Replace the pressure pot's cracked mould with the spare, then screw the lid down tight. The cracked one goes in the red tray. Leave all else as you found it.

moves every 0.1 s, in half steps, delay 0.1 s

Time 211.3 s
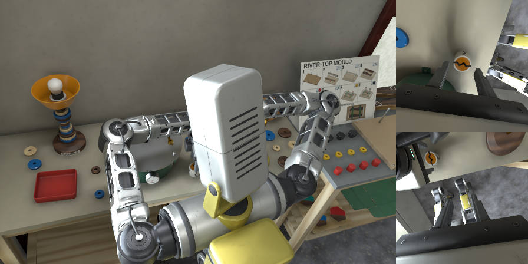C545 R548707418500600500595500531038e615665443 L520739436500600500523500403054e460671398

L504542500
L503542499
L500532500
L499518502
L499504502500500500484
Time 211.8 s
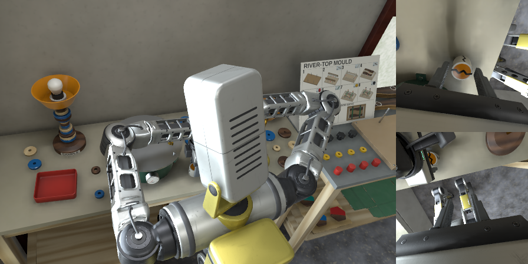C545 R548707418500600500595500531038e615665443 L521747436500600500522500402054e461676399

hold
hold
L500500500
L500494500
L500468500
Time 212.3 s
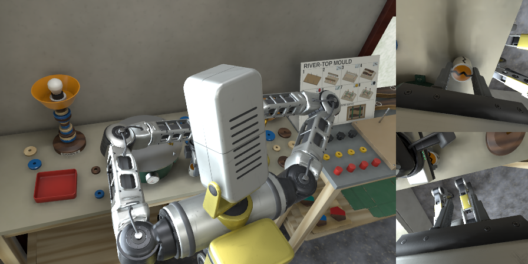C545 R548707418500600500595500531038e615665443 L521748436500600500522500402041e461676399

L500436500e498460495
L500408500
L497388501
L484382501
L467388504e484444479
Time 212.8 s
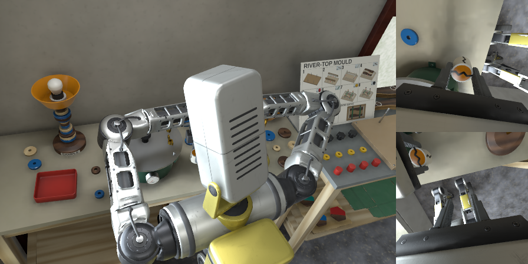C545 R548707418500600500595500531038e615665443 L520725436500600500522500402041e460666397

L444402510
L422416513
L404432514
L395444509
L392452503e447484459
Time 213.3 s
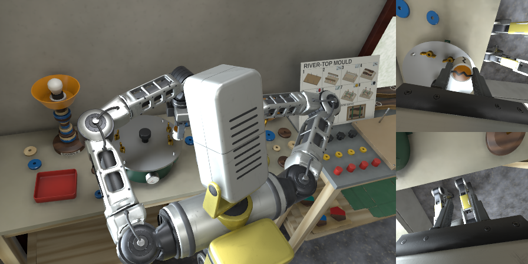C545 R548707418500600500595500531038e615665443 L500701439501600500522500402041e450655390

L390456498e449484455
L387462490e447492454
L387468481e445498449
L387474472e447500445
L388478465
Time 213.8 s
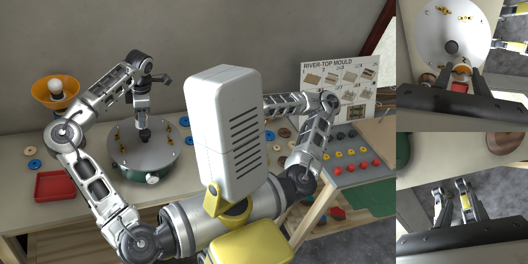C545 R548707418500600500595500531038e615665443 L469690436501600500522500402041e435653377

L389482459e453500437
L390484456e459490429
L391486454e464496433
L391486454e469504440
L389486455e477496442
